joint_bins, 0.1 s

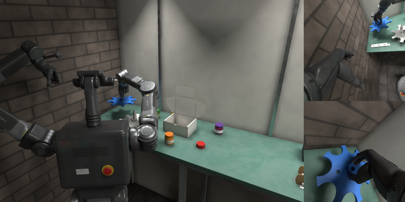R joints 120 8 -105 47 -87 64 -146, 710 -52 146, 0 -1 -100, 99 13 0, 31, tips 15 22 124, 24 69 125, 6 68 126, -10 40 58, -21 41 52. L joints 20 133 43 105 129 -88 40, 317 258 375, 0 0 -100, -100 0 0, 96, tips 15 12 123, 21 -106 124, 4 -106 125, -13 -107 122, -28 -104 102. Torso joints 196. Base. Camera -767 -219 687, 93 -3 -36, -5 -100 -3

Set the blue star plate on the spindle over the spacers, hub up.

138 136 124 142 133 131 136 43 128 128 128 128 128 128 128 128 128 128 128 128 128 128 128 128 128 128 128 128 128 128 255 128 128 128 128 128 128 128 128 128 128 128 128 128 128 128 128 128 128 128
